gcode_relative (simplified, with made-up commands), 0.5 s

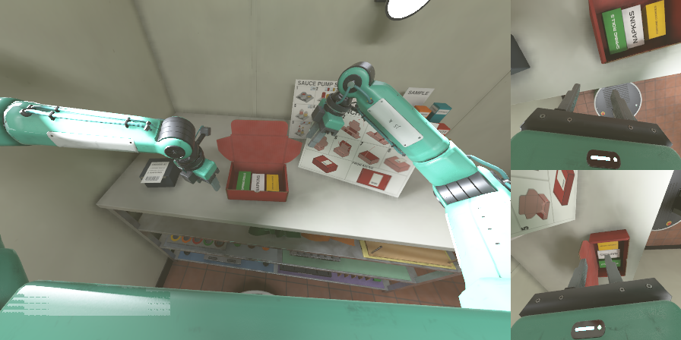R 615 -162 240, 9 28 -95, -99 -1 -10, 34. L 466 175 165, 17 -8 -98, -42 -91 0, 60. Base. Head 3 47. Camera 134 3 599, 67 4 -74, 5 -100 0

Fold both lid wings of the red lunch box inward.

T1 G91 G1 X10.2 Y94.9 Z55.4 A1.4 B5.5 C0.0 S34.8
T2 G91 G1 X76.8 Y16.7 Z27.9 A0.2 B-2.5 C-29.8 S60.1
